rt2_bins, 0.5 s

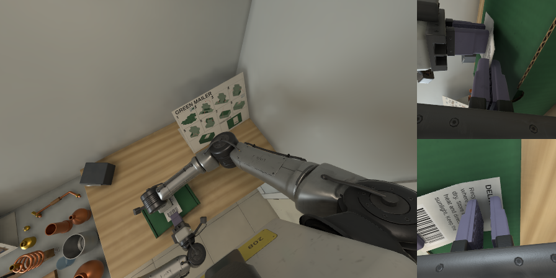R 312 146 873, 2 0 -100, 99 10 2, 13. L 222 139 881, 96 10 -25, -25 -2 -97, 0. Base. Head -31 69. Camera 208 -29 1655, 31 -19 -93, -52 -85 0

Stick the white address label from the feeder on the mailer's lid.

0 128 128 128 128 128 128 221 123 128 131 129 128 128 216 128 128 128 128 128
